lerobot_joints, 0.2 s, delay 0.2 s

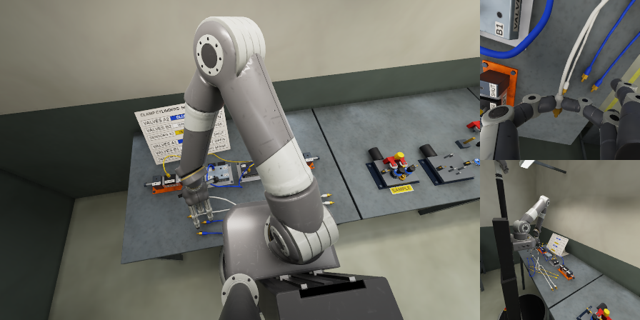R joints -21 46 30 134 -89 14 -75, 273 309 121, -6 14 -99, -95 -31 1, 6, tips 0 -18 157, 30 95 176, 0 11 159, -30 101 174. Torso joints 978. Base. Head -7 62. Camera 3 150 978, 47 -6 -88, -13 -99 0
{"j1.pos": -20.7, "j2.pos": 45.7, "j3.pos": 29.6, "j4.pos": 134.5, "j5.pos": -88.8, "j6.pos": 14.4, "j7.pos": -75.3, "grip.pos": 4, "thumb_x.pos": 0.0, "thumb_y.pos": -17.9, "thumb_z.pos": 157.4, "index_x.pos": 30.3, "index_y.pos": 94.7, "index_z.pos": 175.9, "middle_x.pos": 0.0, "middle_y.pos": 11.4, "middle_z.pos": 159.1, "ring_x.pos": -30.3, "ring_y.pos": 101.0, "ring_z.pos": 174.1, "t1.pos": 977.7, "forward.pos": 0.0, "left.pos": 0.0, "turn_left.pos": 0.0, "pan.pos": -7.3, "tilt.pos": 62.0}

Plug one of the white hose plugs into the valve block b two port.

{"j1.pos": -10.2, "j2.pos": 46.8, "j3.pos": 39.2, "j4.pos": 135.5, "j5.pos": -78.5, "j6.pos": 23.2, "j7.pos": -115.3, "grip.pos": 0, "thumb_x.pos": 0.0, "thumb_y.pos": -5.8, "thumb_z.pos": 150.8, "index_x.pos": 30.3, "index_y.pos": 94.2, "index_z.pos": 175.9, "middle_x.pos": 0.0, "middle_y.pos": -6.8, "middle_z.pos": 148.3, "ring_x.pos": -30.3, "ring_y.pos": 100.1, "ring_z.pos": 174.5, "t1.pos": 977.9, "forward.pos": 0.0, "left.pos": 0.0, "turn_left.pos": 0.0, "pan.pos": -7.5, "tilt.pos": 61.9}
